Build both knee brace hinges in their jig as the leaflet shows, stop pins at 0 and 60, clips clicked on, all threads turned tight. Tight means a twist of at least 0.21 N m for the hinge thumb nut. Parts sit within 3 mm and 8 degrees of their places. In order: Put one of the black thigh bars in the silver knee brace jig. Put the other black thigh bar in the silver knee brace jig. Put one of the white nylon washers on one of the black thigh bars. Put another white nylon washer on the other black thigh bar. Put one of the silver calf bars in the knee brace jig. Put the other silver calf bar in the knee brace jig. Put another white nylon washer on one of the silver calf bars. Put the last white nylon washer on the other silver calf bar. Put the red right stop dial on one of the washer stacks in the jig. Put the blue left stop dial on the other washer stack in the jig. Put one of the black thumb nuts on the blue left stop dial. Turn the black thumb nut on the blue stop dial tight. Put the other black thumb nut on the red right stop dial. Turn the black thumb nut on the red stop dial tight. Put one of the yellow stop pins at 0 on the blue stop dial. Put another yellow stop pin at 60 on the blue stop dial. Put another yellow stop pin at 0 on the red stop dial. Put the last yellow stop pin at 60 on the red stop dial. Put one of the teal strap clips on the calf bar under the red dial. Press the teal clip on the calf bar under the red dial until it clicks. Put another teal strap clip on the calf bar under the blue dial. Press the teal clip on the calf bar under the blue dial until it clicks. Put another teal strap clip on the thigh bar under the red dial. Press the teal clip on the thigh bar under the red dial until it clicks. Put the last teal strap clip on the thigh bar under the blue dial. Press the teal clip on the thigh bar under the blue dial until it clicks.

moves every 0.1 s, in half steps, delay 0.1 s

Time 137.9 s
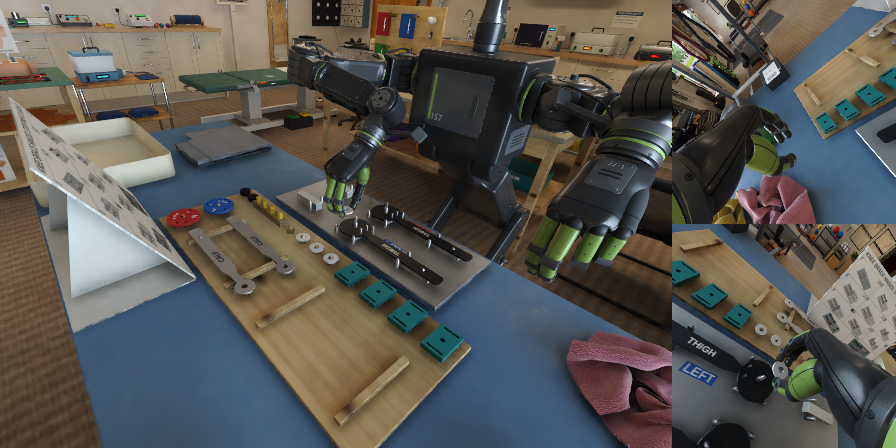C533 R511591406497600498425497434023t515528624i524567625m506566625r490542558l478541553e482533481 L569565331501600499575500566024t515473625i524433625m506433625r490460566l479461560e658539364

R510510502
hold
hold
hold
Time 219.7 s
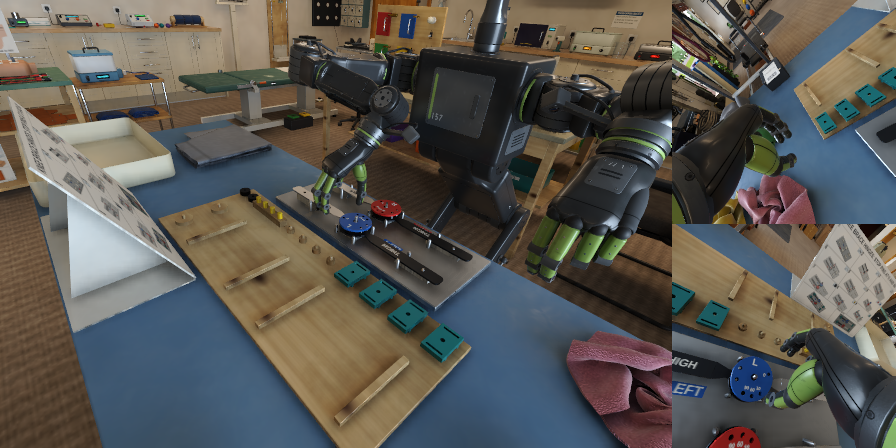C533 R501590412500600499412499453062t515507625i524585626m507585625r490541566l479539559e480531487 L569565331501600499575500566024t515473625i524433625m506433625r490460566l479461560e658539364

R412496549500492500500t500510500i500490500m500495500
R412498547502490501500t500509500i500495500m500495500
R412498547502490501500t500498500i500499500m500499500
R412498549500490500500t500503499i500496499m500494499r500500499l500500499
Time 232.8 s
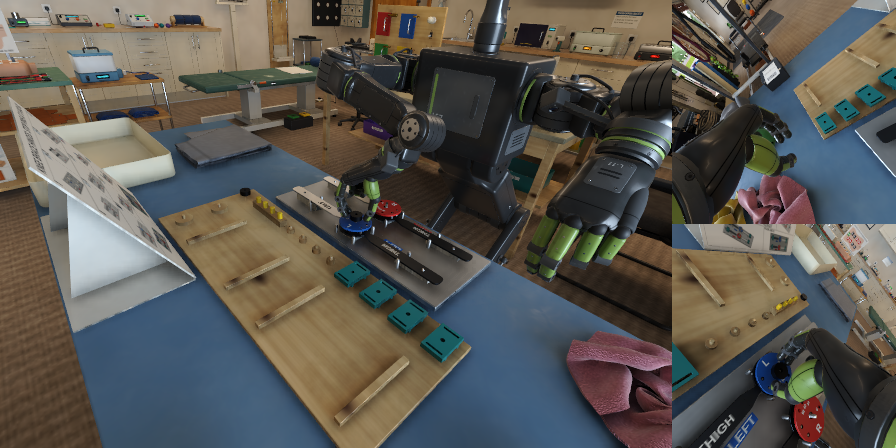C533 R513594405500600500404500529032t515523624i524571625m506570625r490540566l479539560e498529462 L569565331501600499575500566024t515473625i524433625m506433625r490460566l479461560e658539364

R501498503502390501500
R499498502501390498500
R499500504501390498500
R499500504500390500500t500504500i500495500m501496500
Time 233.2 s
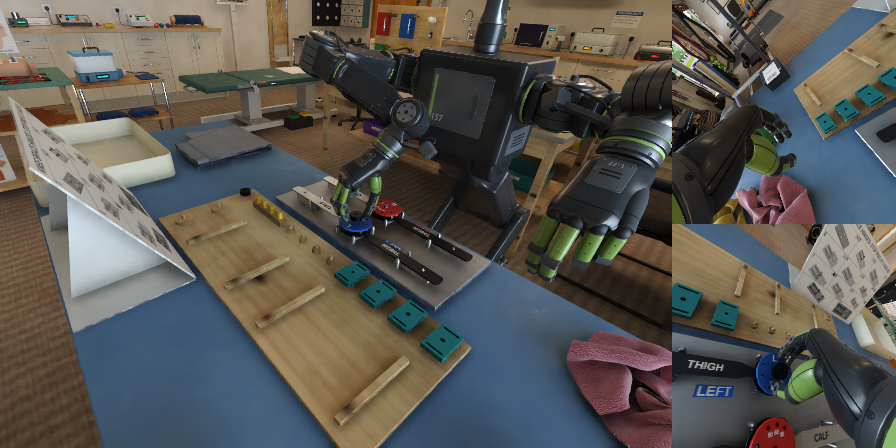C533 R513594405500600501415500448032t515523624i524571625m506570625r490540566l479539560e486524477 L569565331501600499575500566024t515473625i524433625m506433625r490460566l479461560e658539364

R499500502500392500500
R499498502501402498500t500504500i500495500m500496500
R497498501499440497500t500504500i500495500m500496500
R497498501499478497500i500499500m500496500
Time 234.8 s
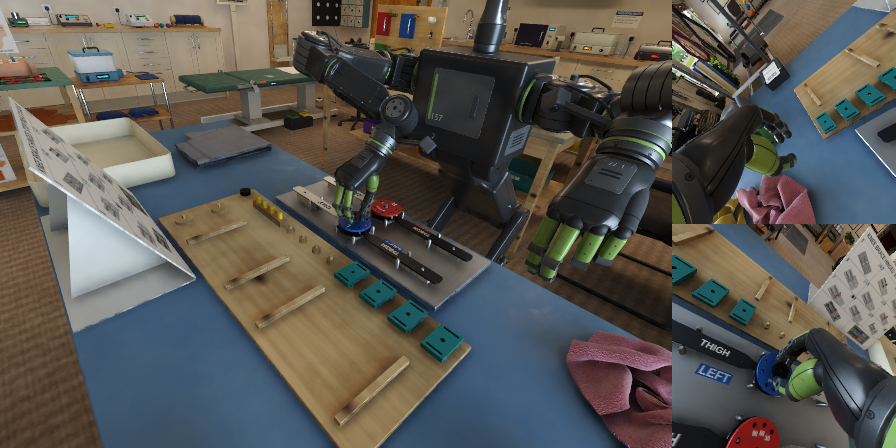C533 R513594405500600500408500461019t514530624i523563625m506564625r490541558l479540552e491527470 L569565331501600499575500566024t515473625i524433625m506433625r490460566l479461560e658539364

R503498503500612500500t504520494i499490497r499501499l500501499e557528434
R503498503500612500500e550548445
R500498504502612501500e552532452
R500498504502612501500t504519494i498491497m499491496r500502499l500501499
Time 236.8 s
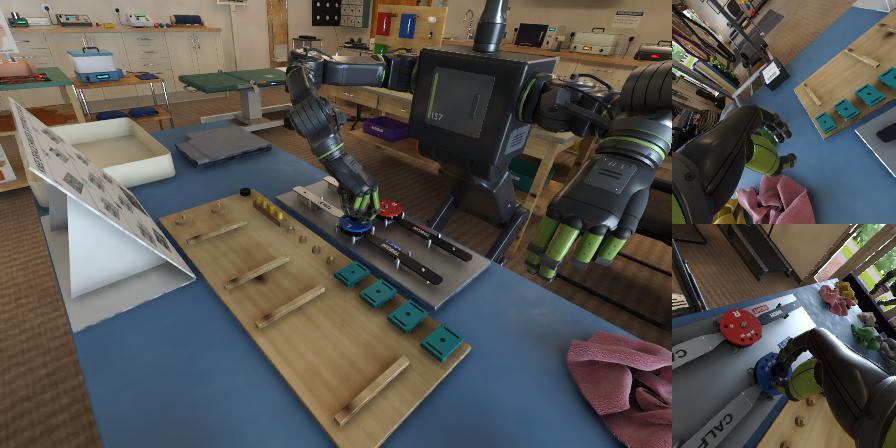C533 R513595405499600501581501441020t515529624i524563625m506564625r490543556l478542550e478531490 L569565331501600499575500566024t515473625i524433625m506433625r490460566l479461560e658538365

R501498503498506499500t500496500i500504500m500504500e500490506
R501496503500434500500t501495500i500507500m500506500r500499502l500499501e507558466
R499498502501400498500r500498504l500499503
R499496504501390498500t500498500i500503500r500497505l501498506
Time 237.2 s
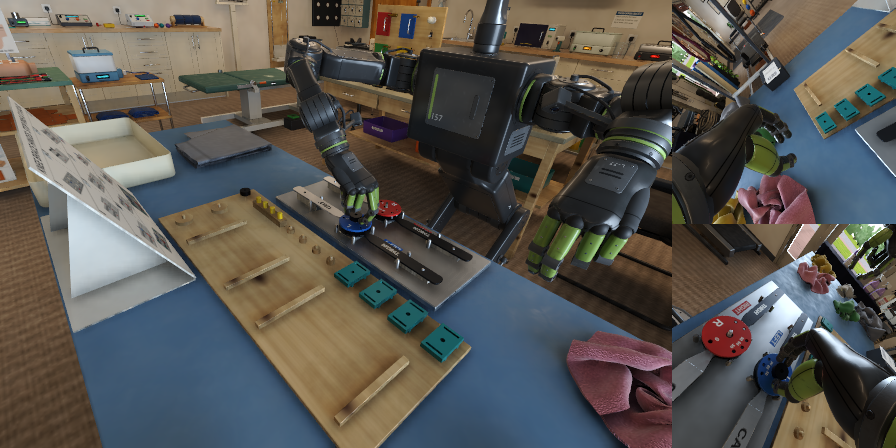C533 R513594405499600501586501449030t515524624i524569625m506569625r490543557l478541551e480536485 L569565331501600499575500566024t515473625i524433625m506433625r490460566l479461560e658539364

R502498505500386500500r500499506l501499504
R505498504500386500500t500501500
R503498503500386500500r500501503l500500502
R501498503500388500500r500500502
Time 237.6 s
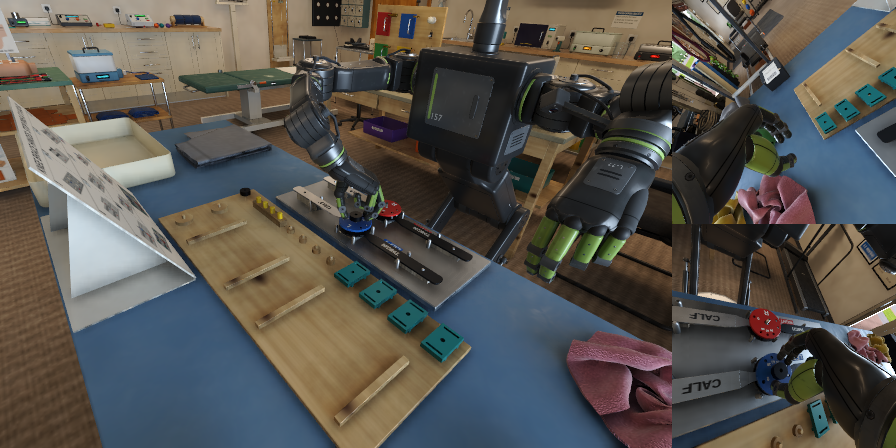C533 R513594405500600500596500529032t515523624i524570625m506571625r490541563l478540556e494539465 L569565331501600499575500566024t515473625i524433625m506433625r490460566l479461560e658539365

R500498504501388503500r500500502
R500496504501388503500l500500502e581476438
R500496504501386503500r500499501e569460452
R500496504501386503500
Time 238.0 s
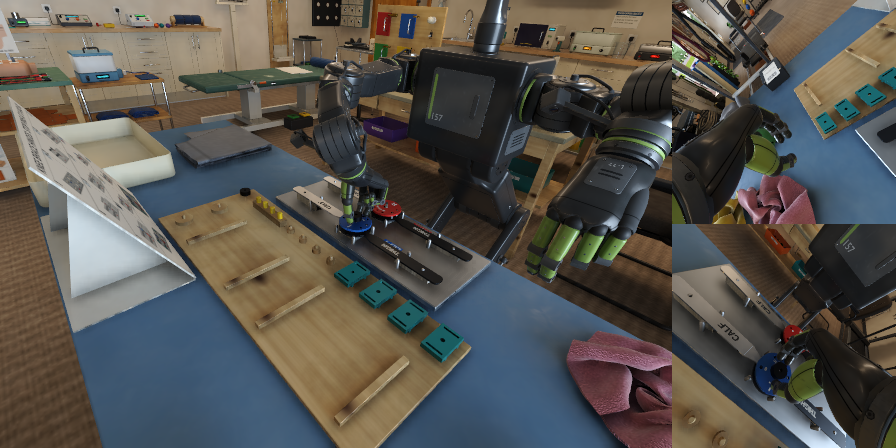C533 R513594405501600500543500590032t515523624i524570625m506571625r490541565l478540558e509535452 L569565331501600499575500566024t515473625i524433625m506433625r490460566l479461560e658539364

R500496506501388503500l501499501
R498498506501390503500e497486503
R499498504502390501500e477508514
R499498502500390500500e466510521
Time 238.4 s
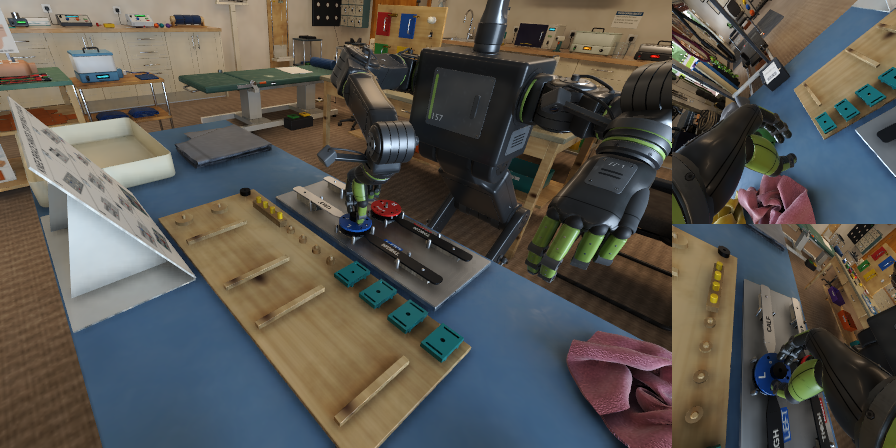C533 R513594405500600500461500592032t515523624i524570625m506571625r490540566l479539560e508531453 L569565331501600499575500566024t515473625i524433625m506433625r490460566l479461560e658539364

R499498502500390500500e461500527
R499498502500390500500e456496534
R499496502500390500500
R499496502500390500500
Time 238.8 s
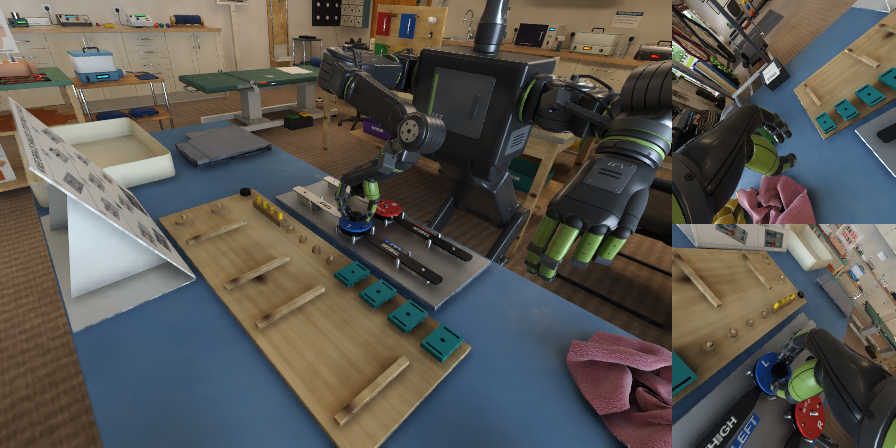C533 R513594405500600501406500533032t515523624i524570625m506571625r490540566l479539560e498530461 L569565331501600499575500566024t515473625i524433625m506433625r490460566l479461560e658539364

R499498502500390500500
R499500504500390500500e441488571
R499500504500390500500
R499500502501390498500t500504500i500496500m500496500
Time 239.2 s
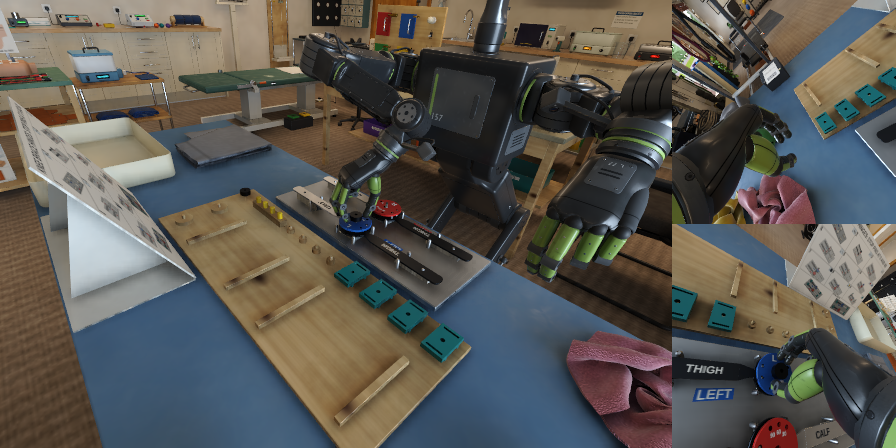C533 R513594405500600501412500452032t515523624i524570625m506571625r490540566l479539560e486526476 L569565331501600499575500566024t515473625i524433625m506433625r490460566l479461560e658539364

R499500502501392498500t500505500m500495500
R499500502501396498500i500496500
R497498501498430499500t500499500i500495500m500495500
R497498501496472499500t500502500i499499500m500499500
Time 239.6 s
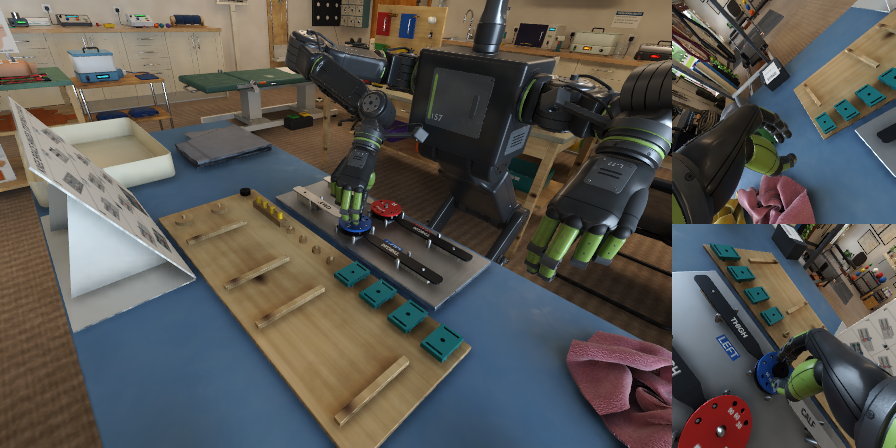C533 R513594405499600501471501404024t515527624i524566625m506566625r490540566l479539560e479526491 L569565331501600499575500566024t515473625i524433625m506433625r490460566l479461560e658539364

Rt501515496i499494498m500494498r500501498l500500498
Rt502528490i498489496m499489495r500500497
Rt503532487i498485495m499486494r500500497l501500497
Rt503529488m499486494r500500497
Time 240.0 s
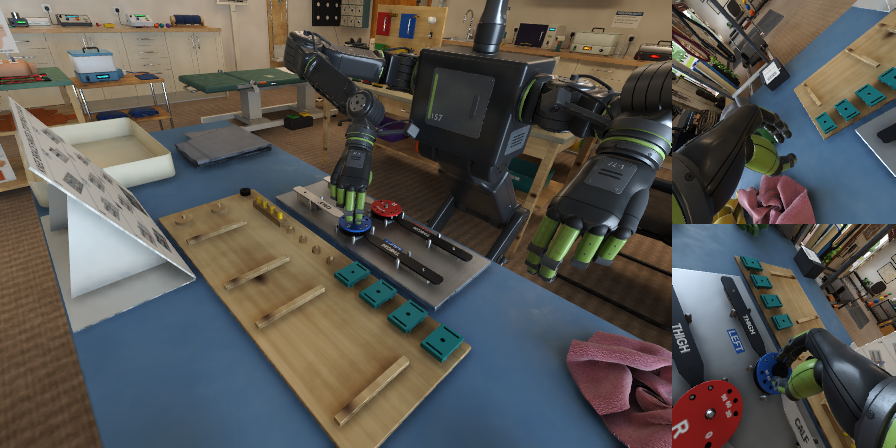C533 R514594405499600500477500403018t515530624i524565625m506564625r490540564l479539558e478527492 L569565331501600499575500566024t515473625i524433625m506433625r490460566l479461560e658539365

R499498502500518500500t504530488i497483495m500485494r500500497l501501497
R499498502500558500500t504528489i497484495m500486494r500500497
R501498503500592500500t504526490i498485495m500488495r500500497l500500498
R503498503500608500500t503524491i499488496m499489495r500500497l500500498
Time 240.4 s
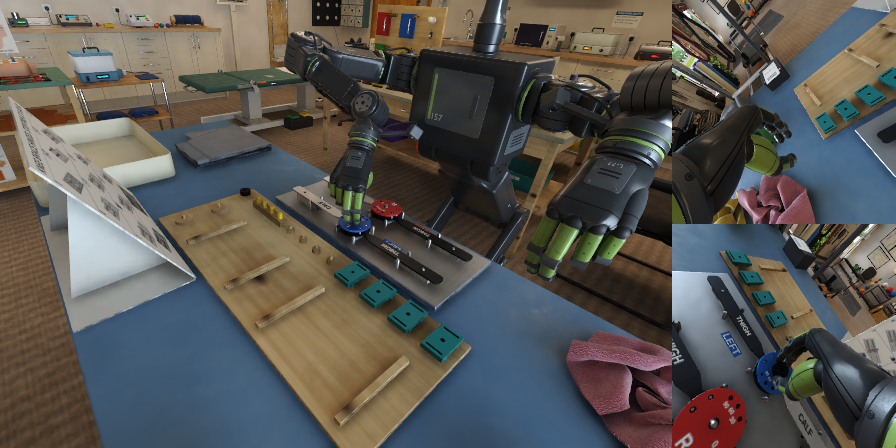C533 R513594405500600500451500413018t514530624i523564625m506563625r490540560l479540555e482527484 L569565331501600499575500566024t515473625i524433625m506433625r490460566l479461560e658539364

R503498503500612500500t503521493i499489496m499491496l500500498
R501498503499612502500t503519494i498490497m499492497r500501498l500501498
R501498503501612503500t504518494i498491497e562512421
R501498503502612501500t504517494m500493497l500501499
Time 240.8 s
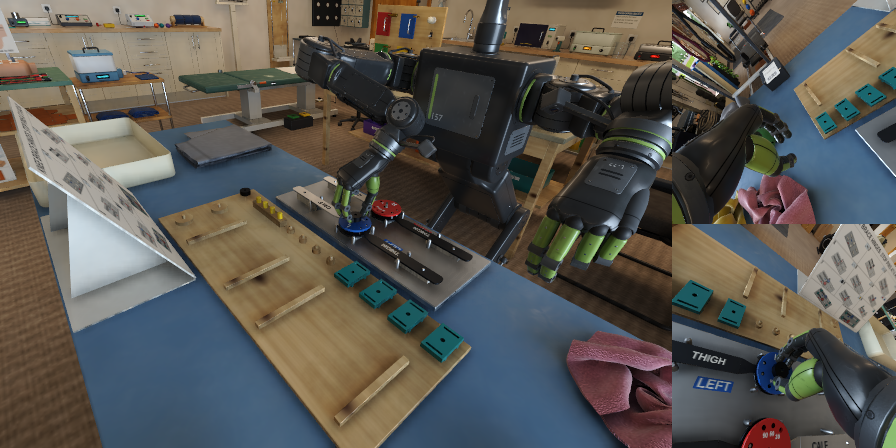C533 R513595405500600500403500477018t514530624i524564625m506563625r491540557l479540552e493529467 L569565331501600499575500566024t515473625i524433625m506433625r490460566l479461560e658539364

R502498505500612500500t504518494r499501499l500501499
R502498505500612500500t503520494i498489497m500491497
R500498504500612500500t503522492i498488496m500490496r499501499e555506453
R501498503500610500500r500502499
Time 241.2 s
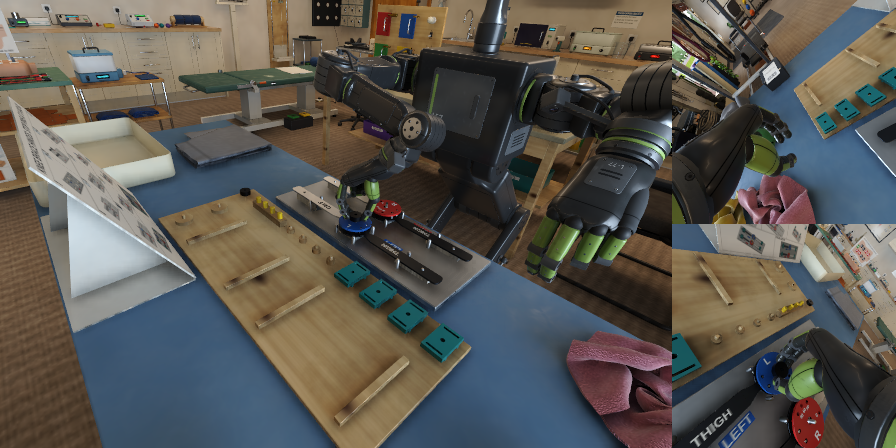C533 R513595405500600500418500558018t515530624i524565625m506563625r490541556l478541551e504533456 L569565331501600499575500566024t515473625i524433625m506433625r490460566l479461560e658539364

R501498503499610502500m500491496
R501498503500610500500
R501496503498610499500
R501496503498610499500
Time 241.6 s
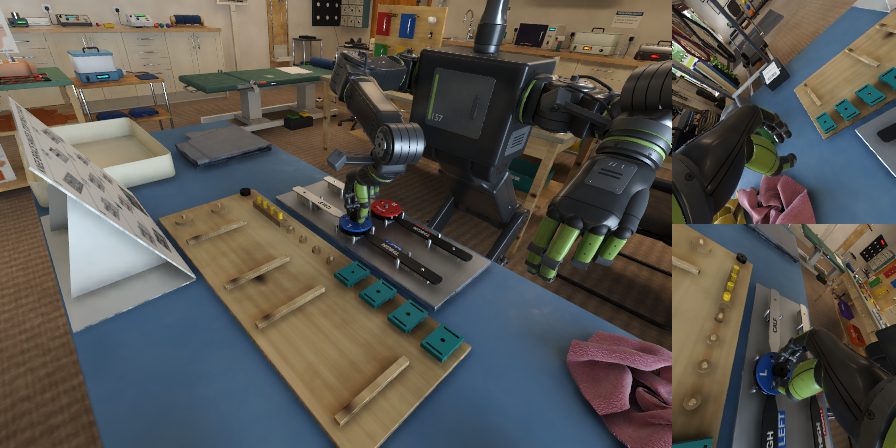C533 R513595405500600501488499599018t514530624i524564625m506563625r490543556l478542551e511533451 L569565331501600499575500566024t515473625i524433625m506433625r490460566l479461560e658539364

R501496503498610499500
R499498504500610500500e456530530
R499498504500610500500
R499498504500612500500
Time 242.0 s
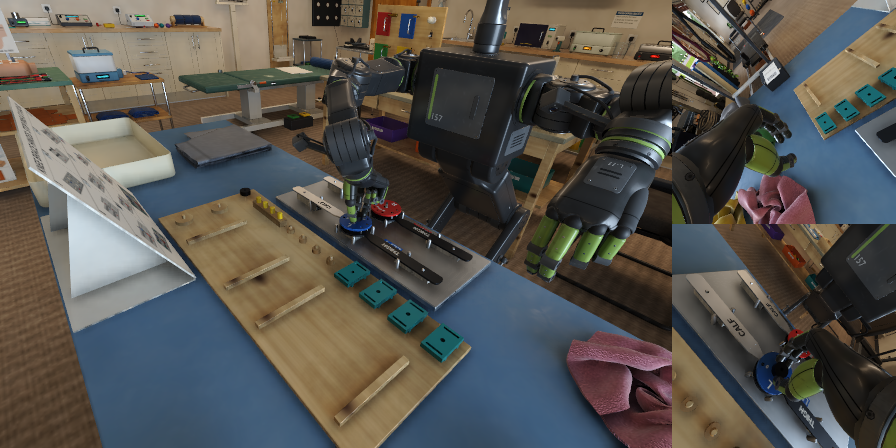C533 R513595405500600500565500576018t515530624i524564625m506563625r490543556l478542551e502538457 L569565331501600499575500566024t515473625i524433625m506433625r490460566l479461560e658539364

R500496504500612500500
R500496504497610501500
R501496503497610501500
R499496502498612499500
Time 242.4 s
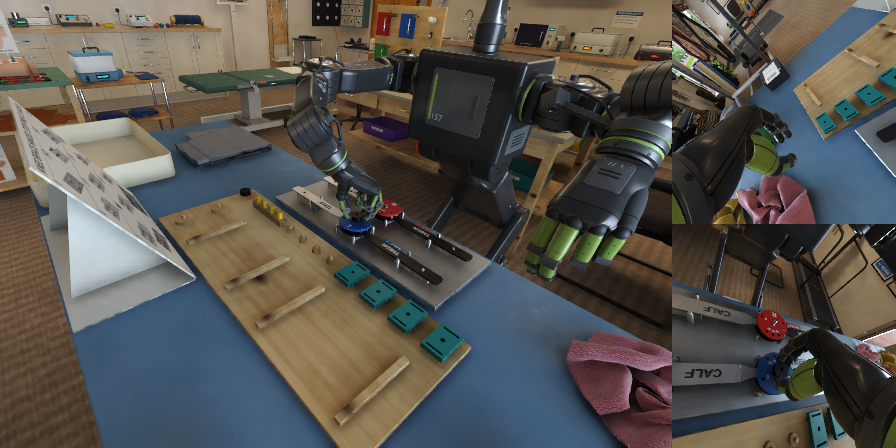C533 R513595405499600501600501503018t515530624i524564625m506563624r490543556l478542551e485538476 L569565331501600499575500566024t515473625i524433625m506433625r490460566l479461560e658539365

R499498502498610499500t503515496i499492498m500494498
R501498503499602502500t501504499i500498499m500498499e472442569
R501498503497590501500t500499500i500502500m500501500e494412543
R500498504498530499500t500497500i500504500m500504500
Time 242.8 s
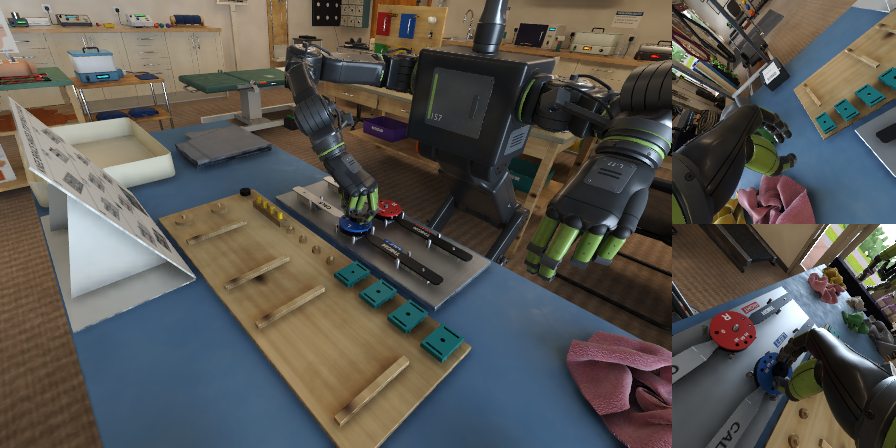C533 R513595405500600501572501431020t514529624i524565625m506563625r490543556l478542551e479525490 L569565331501600499575500566024t515473625i524433625m506433625r490460566l479461560e658539365

R500496504500458500500t500496500i500505500m500505500
R501498503500414500500i500503500
R501496503500396500500m500503500r500499502l500499501
R503496503501390498500r500497503l501497503
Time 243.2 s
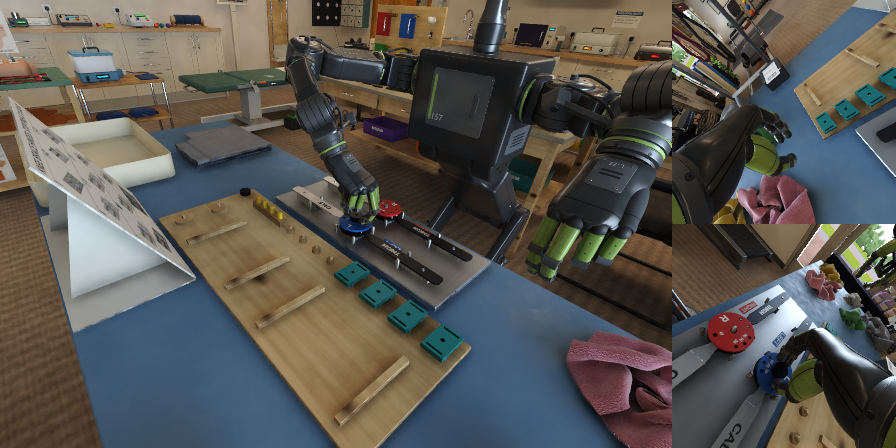C533 R513594405499600500591501458029t514525624i524569625m506568625r490543556l478541551e482534482 L569565331501600499575500566024t515473625i524433625m506433625r490460566l479461560e658539364

R503496503501388498500t501499500r500499505l500498505
R503498503500386500500r500499504
R502498505499386502500i500501500l500500502
R500498504501388503500r500500502l500501503
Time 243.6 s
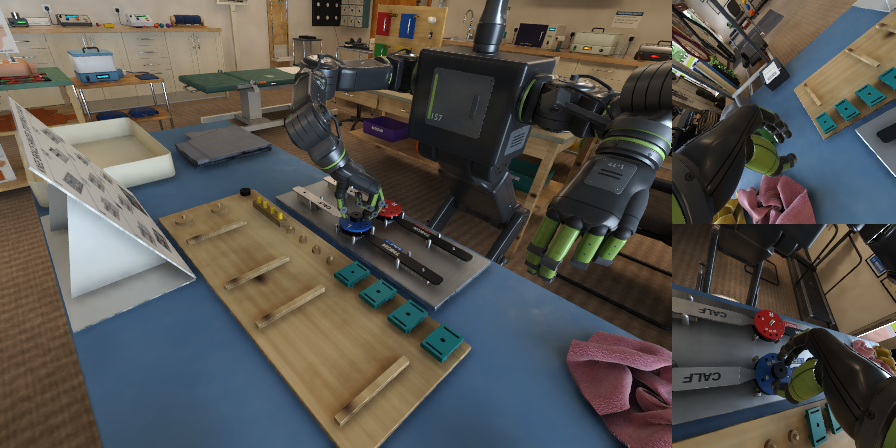C533 R513594405500600499592500539030t515524624i524570625m506570625r490541561l478539556e496538463 L569565331501600499575500566024t515473625i524433625m506433625r490460566l479461560e658539365

R500498504501388503500r500500502
R501498503501388503500r500500502l501500502e574480450
R500498504501388503500m500501500r500500502l501500501
R499496504501388503500r500500502
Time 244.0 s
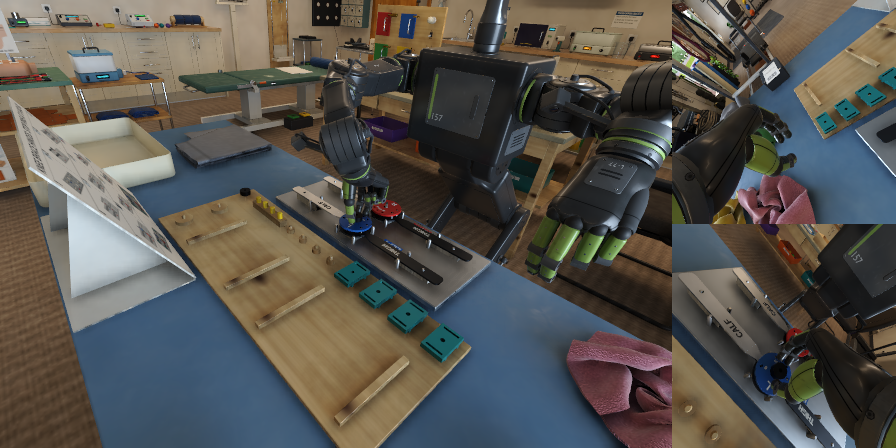C533 R514594405501600500533500594031t515524624i524570625m506570625r490541563l478540558e510534452 L569565331501600499575500566024t515473625i524433625m506433625r490460566l479461560e658539364

R499498504501388503500r500500502l500500501
R499498504501390503500e490486509
R499498504500390500500e469506518
R499498504500390500500e462502526
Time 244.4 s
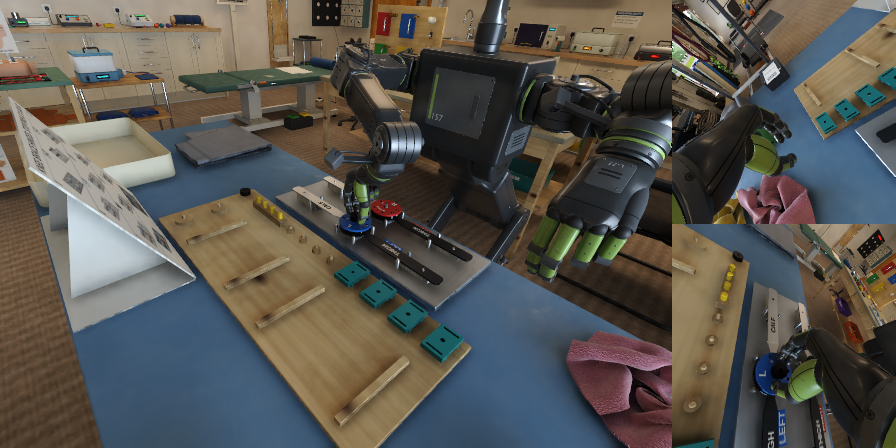C533 R513594405500600501452500587031t515524624i524570625m506570625r490541565l478539559e507531454 L569565331501600499575500566024t515473625i524433625m506433625r490460566l479461560e658538364

R499498502500390500500e457502532
R499496502500390500500e452500539
R499496502499390502500e454470546
R499498502500390500500
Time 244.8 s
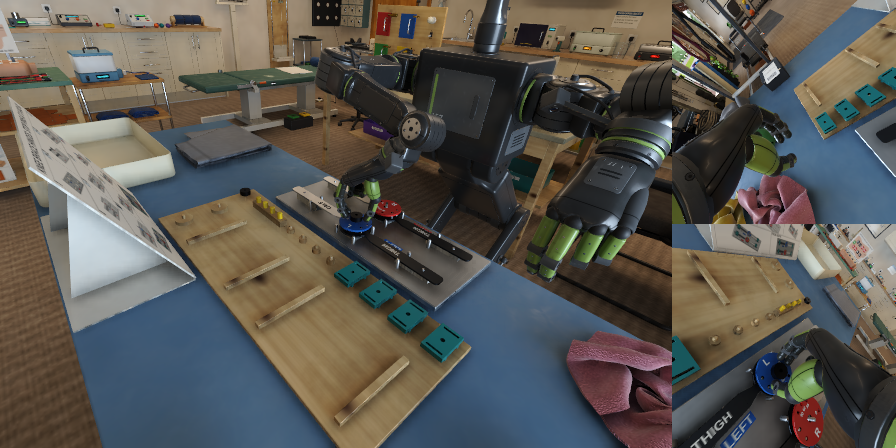C533 R513594405500600500403500523031t515524624i524570625m506571625r490541566l478539559e497529463 L569565331501600499575500566024t515473625i524433625m506433625r490460566l479461560e658539364

R499498502501390498500
R499500504501390498500
R499500504500390500500
R499500502500390500500t500504500i500497500m500496500
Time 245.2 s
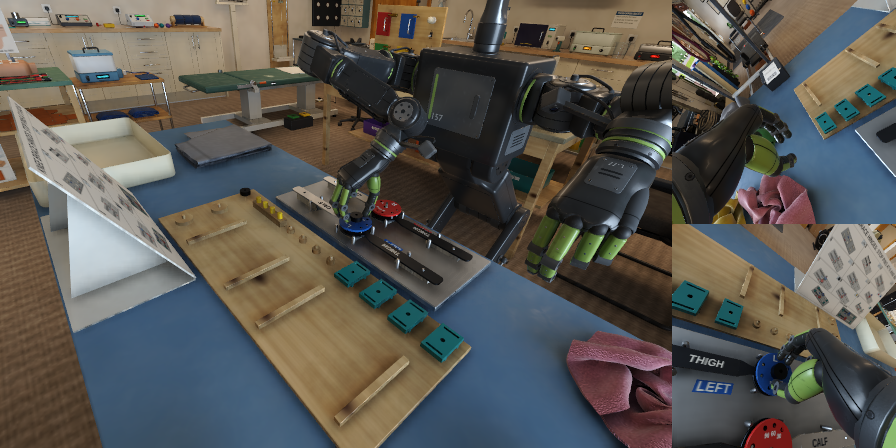C533 R513594405500600501418500443031t515524624i524570625m506571625r490541566l478539559e486524478 L569565331501600499575500566024t515473625i524433625m506433625r490460566l479461560e658539364

R499500502501392498500
R499498502499412497500i500496500
R497498501498452499500t500500501i500496500m500496500
Rt500498500
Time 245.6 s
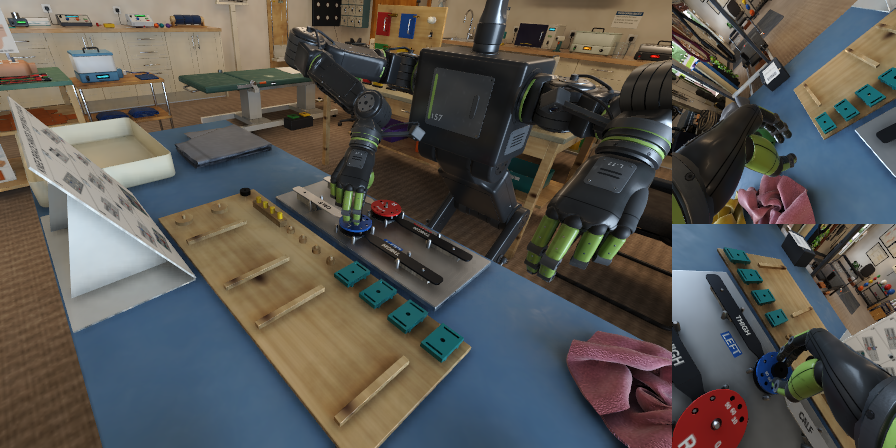C533 R514594405499600500475500403024t515527624i524567625m506567625r490541566l478539559e479525491 L569565331501600499575500566024t515473625i524433625m506433625r490460566l479461560e658539364

R499500502499500497500i500496500m500496500
Rt501510497i499497499m500497499
Rt502524493i498492497m500492496r500500497l501500498
R499498502t503534487i498487495m499487494
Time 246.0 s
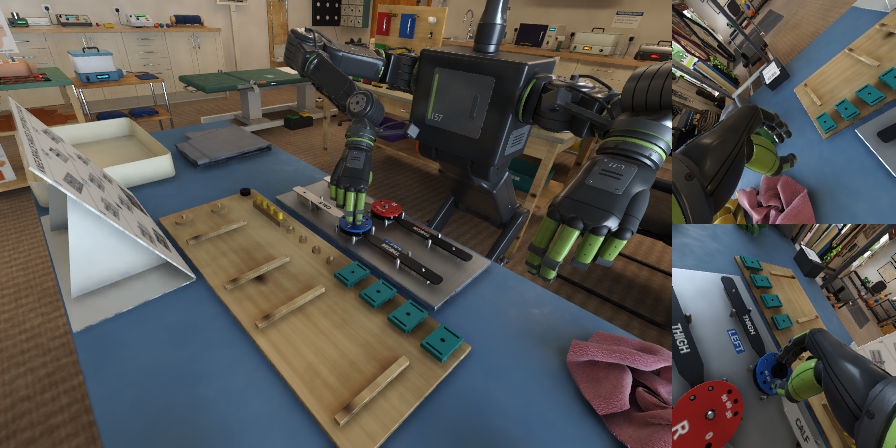C533 R514595405500600500477500403021t515527624i524564625m506563625r490541565l478539559e479525491 L569565331501600499575500567024t515473625i524433625m506433625r490460566l479461560e658539365

Ri498485495r500500497l501500497
Ri498484495m499485494r500500497
R499496502500504500500t504530488l500500498
R501498503500536500500t504529489i498485495m500486494r500500497l500500498
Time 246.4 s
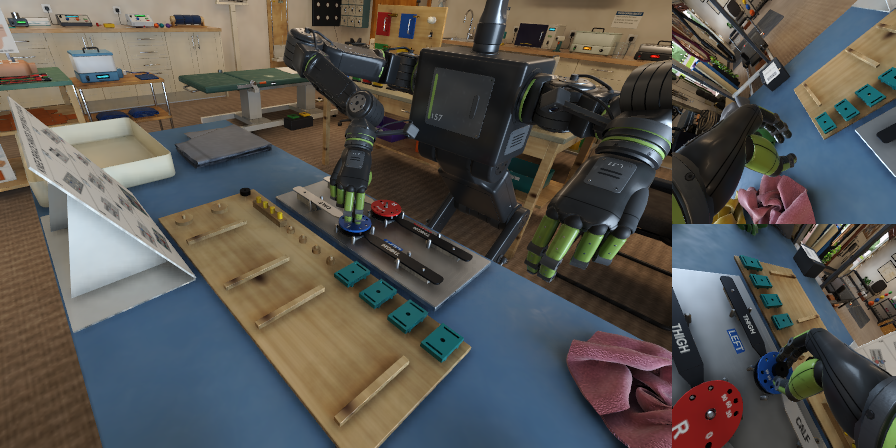C533 R513595405500600500476500403018t514530624i524564625m505563624r490541561l479540556e479525491 L569565331501600499575500566024t515473625i524433625m506433625r490460566l479461560e658539364

R501498503500578500500t504527490i498486495m501488494l500500498
R503498503500602500500t504524491i498488496m501489495r500501497l500501498
R503498503499610502500t503522493i498489497m500490496l500501498
R501498503499612502500t503520493i498490497m499491496r500501498l500501498
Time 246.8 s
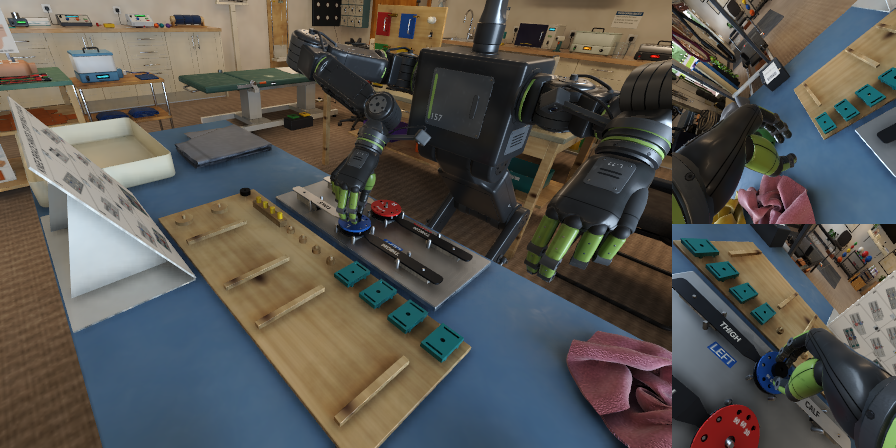C533 R513595405501600500427501432019t515529624i524564625m507563625r490541558l479540554e486526477 L569565331501600499575500566024t515473625i524433625m506433625r490460566l479461560e658539364

R501498503499612502500t503520494r499501498l500501498
R503498503502612501500t503519494i498491497e562514426
R503498503500612500500r499501499l500501499e556536436
R503498503500612500500t503521493r500501499
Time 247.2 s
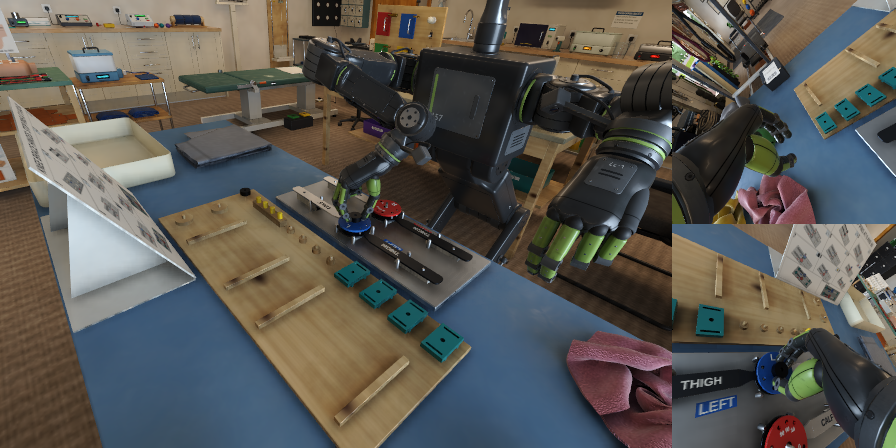C533 R513595405500600500400500508019t515529624i524564625m506563624r490542556l478541551e497531462 L569565331501600499575500566024t515473625i524433625m506433625r490460566l479461560e658539364

R500498504502612501500t503522493i499489497m500490496e554526453
R500498504502612501500i499489496
R501498503499610502500
R501498503499610502500
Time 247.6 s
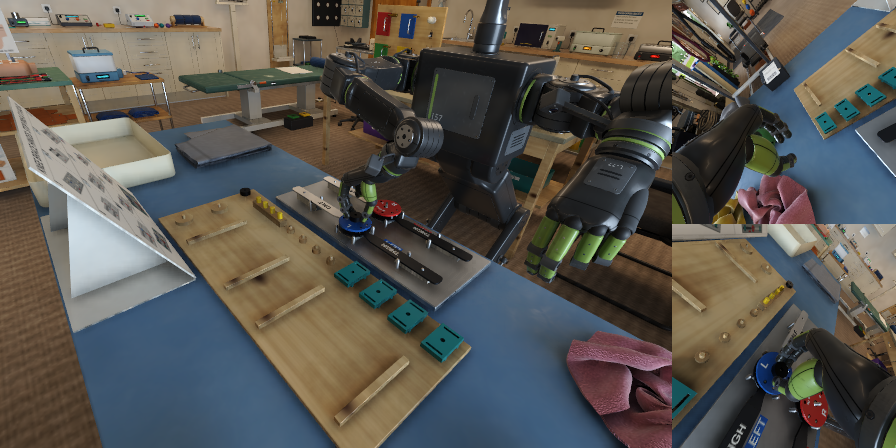C533 R513595405500600501440499580019t515529624i524564625m506563625r490543556l478542551e508533453 L569565331501600499575500566024t515473625i524433625m506433625r490460566l479461560e658539364

R501496503498610499500
R499496502498610499500e514506493
R499498502498610499500t503523492e490524504
R500498504500610500500
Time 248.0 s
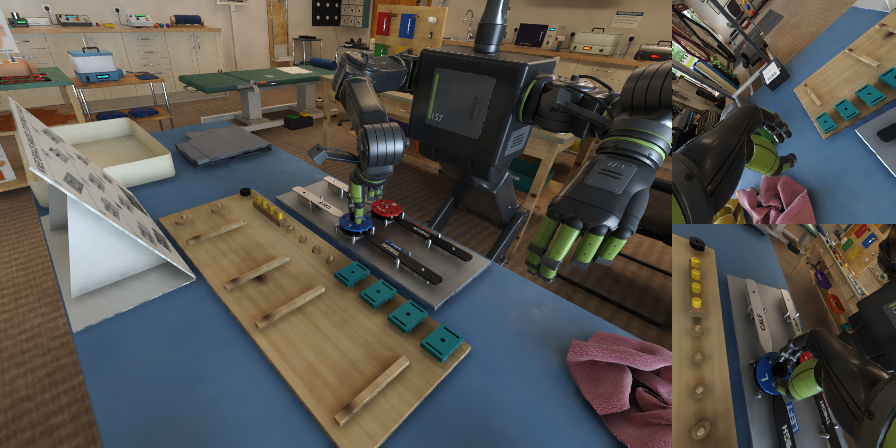C533 R513595405499600500519500598019t515529624i524564625m506563625r490543556l478542551e510535452 L569565331501600499575500566024t515473625i524433625m506433625r490460566l479461560e658539364

R500498506500610500500
R499496504500610500500
R499496504498612499500
R500496504497612501500
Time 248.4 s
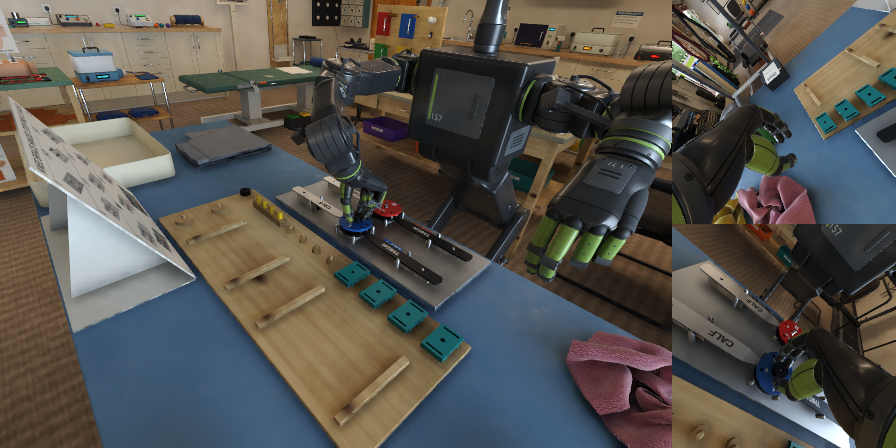C533 R513595405499600501585500552019t515529624i524564625m506563625r490543556l478542551e495537463 L569565331501600499575500566024t515473625i524433625m506433625r490460566l479461560e658539364

R500496504499610502500
R499496502498610499500
R499498502498612499500t503521493i498490497
R501498503497606501500t501510498i499495499m500496499
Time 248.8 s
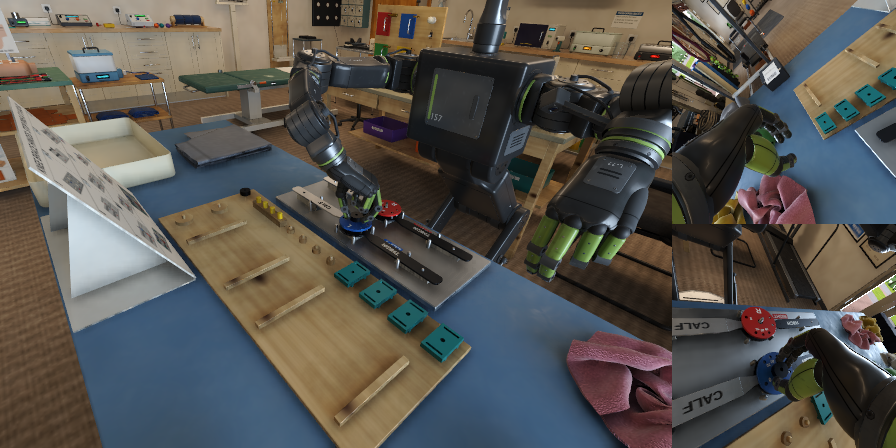C533 R513595405499600501596501472019t515529624i524564625m506563625r490543556l478542551e482533483 L569565331501600499575500566024t515473625i524433625m506433625r490460566l479461560e658539365

R501498503497598501500t500499500i500501500m500501500
R500498504498566499500t500498500i500503500m500503500
R500496504498492499500t500496500i500505500m500504500
R501496503500432500500m500503500
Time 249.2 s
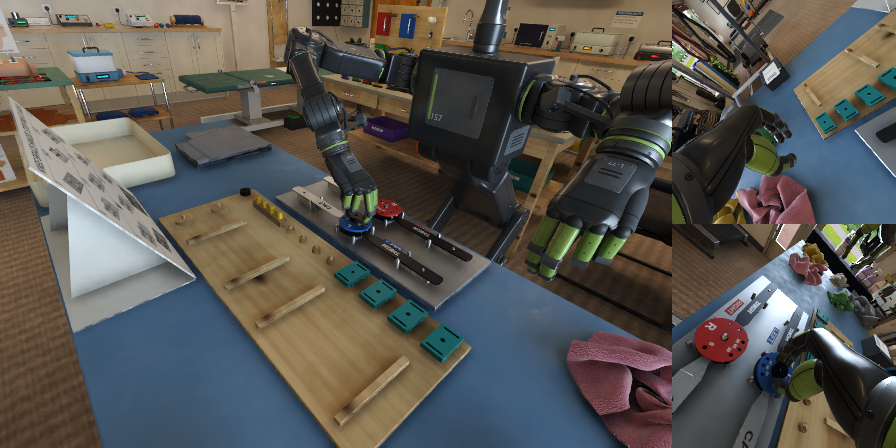C533 R513595405500600501566501425024t514527624i524566625m506566625r490543556l478542551e479526490 L569565331501600499575500566024t515473625i524433625m506433625r490460566l479461560e658539365

R501498503500402500500i500501500
R503496503498392499500t500498500i500501500m500502500r500499504l501498502
R503496503501388498500r500499503l500499503
R503496503500388500500r500498507l501498505
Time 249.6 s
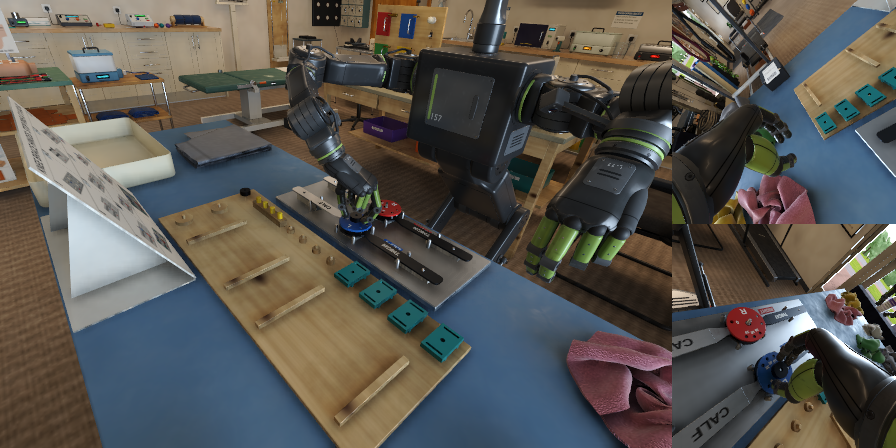C533 R513595405500600500599500488030t514524624i524569625m506569625r490542558l478541552e486536475 L569565331501600499575500566024t515473625i524433625m506433625r490460566l479461560e658539364

R503498503500388500500i499501500m500501500r500499504l500499504
R503498503502388501500
R503498503501388503500r500500502l500500502
R500498504501388503500r500500502
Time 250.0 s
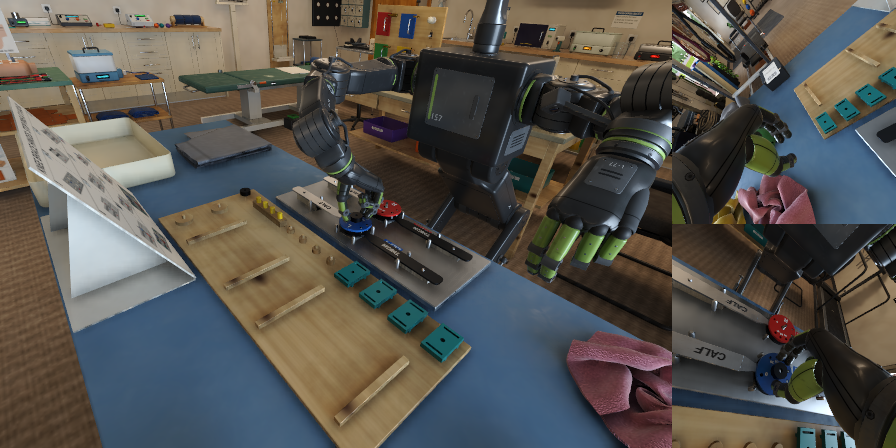C533 R514595405501600500576500565031t514523624i523570625m506570625r490541562l478540557e502538457 L569565331501600499575500566024t515473625i524433625m506433625r490460566l479461560e658539364

R500498504501388503500r500500502l501500502e565476455
R500498504501388503500r500500502
R499496504501388503500
R499498504501388503500l500500501e499484502
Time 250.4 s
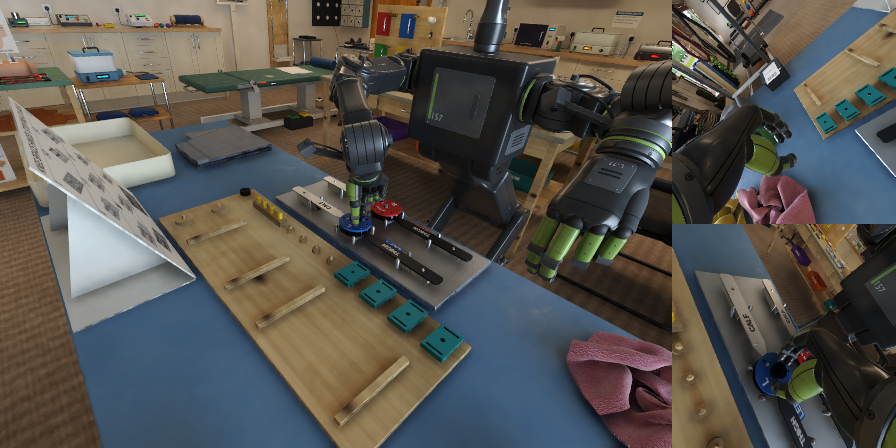C533 R514595405500600500502500600032t514523624i523570625m506570625r490541565l479539559e511532451 L569565331501600499575500566024t515473625i524433625m506433625r490460566l479461560e658539364

R499498504500388500500e477498514
R499498504500390500500e462510524
R499498502500390500500e461500527
R499498502500390500500e456496534
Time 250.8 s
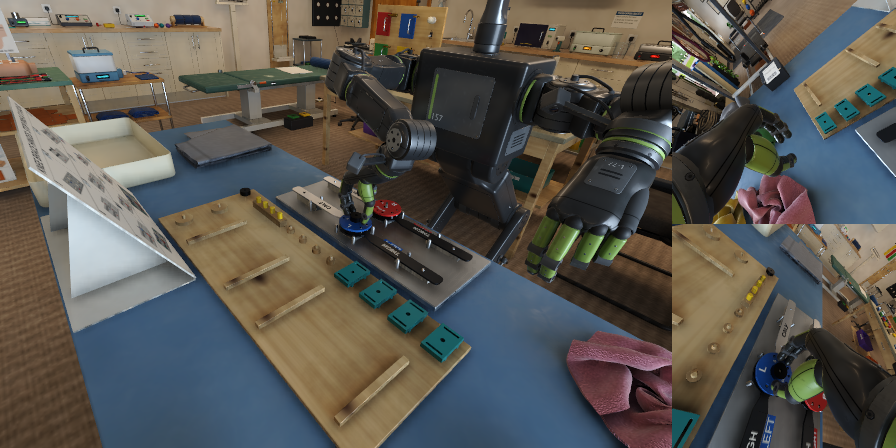C533 R513595405500600500427500568032t514523624i523570625m506570625r490541566l479539560e504532457 L569565331501600499575500566024t515473625i524433625m506433625r490460566l479461560e658539364

R499496502500390500500
R499498502500390500500
R499498502500390500500
R499498504500390500500e441488571
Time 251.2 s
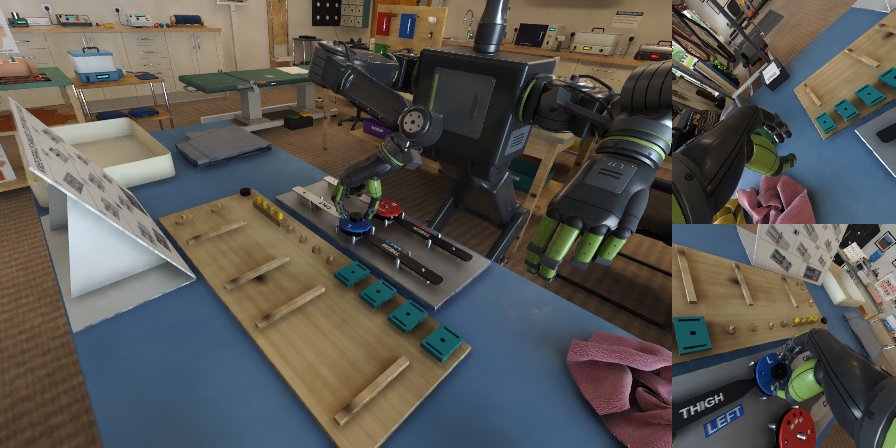C533 R513595405500600501400500491032t514523624i523570625m506570625r490541566l479539560e493527468 L569565331501600499575500566024t515473625i524433625m506433625r490460566l479461560e658539364

R499498504500390500500
R499500502501390498500t501505500i500497500m500496500
R499500502501392498500
R499500502501396498500i500496500m500496500
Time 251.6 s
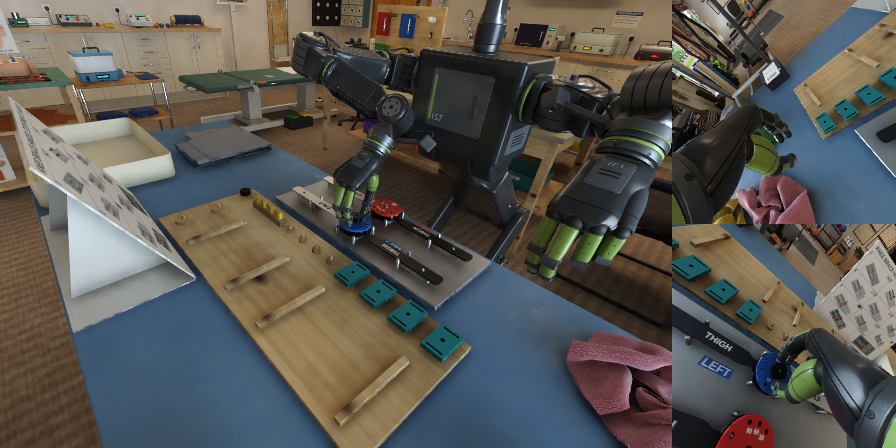C533 R513595405499600501439500421028t515525624i523569625m506568625r490541566l479539560e481526485 L569565331501600499575500566024t515473625i524433625m506433625r490460566l479461560e658539364

R499498502498430499500t500504500i500496500m500496500
R497498501t500504500m500496500
R499500502499496497500t500503499i500499500m500499500
Rt501516495i499494498m500494497r500500498l500500498
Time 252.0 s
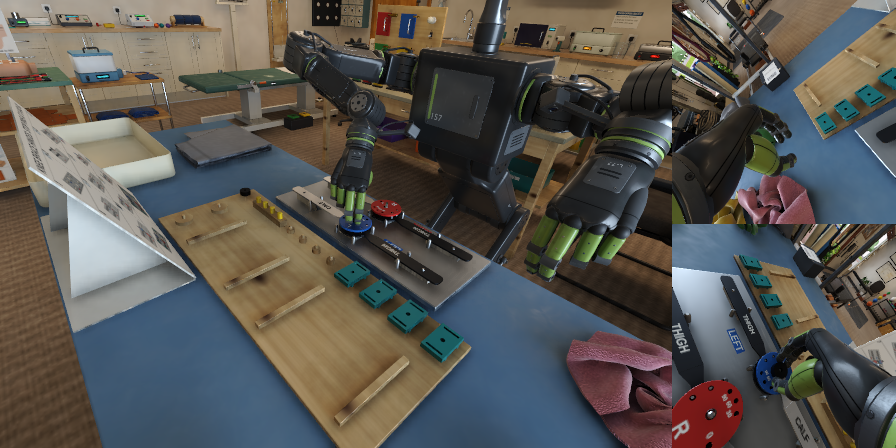C533 R514595405499600500477500403022t515528625i524566625m506564625r490541566l479539560e479527491 L569565331501600499575500566024t515473625i524433625m506433625r490460566l479461560e658539365

Rt502528490i498488496m499489495r500500497
Rt503531487i498486495m499487494l501500497
Rt503531487i498484495m500485494r500500497
Rm500485494r500500497l501501498
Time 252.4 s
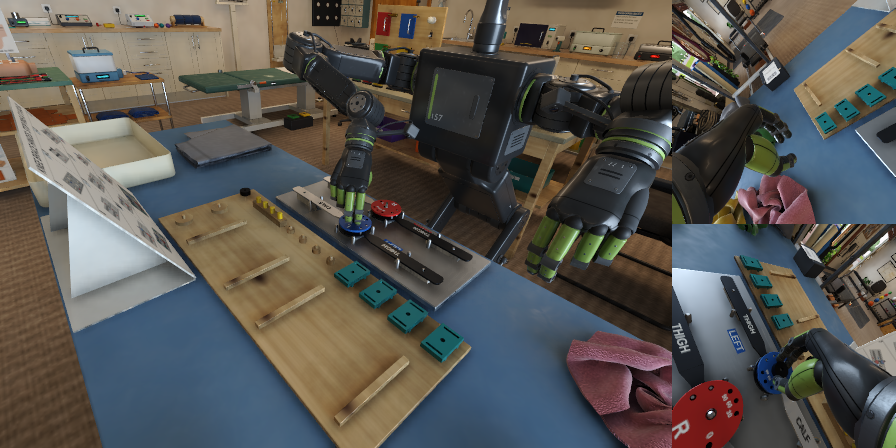C533 R514595405500600500477500403018t515531624i523565625m505564624r490541563l479539557e478527492 L569565331501600499575500566024t515473625i524433625m506433625r490460566l479461560e658539364

R499498502500516500500t503529488m500486494l501500498
R499500502500558500500t503527489i498486495m500487494r500500497l500500498
R501500503500592500500t502523491i498488496m500489495l500500498
R501498503500606500500t502521493i498489497m500490496r500501497l500500498e547494415
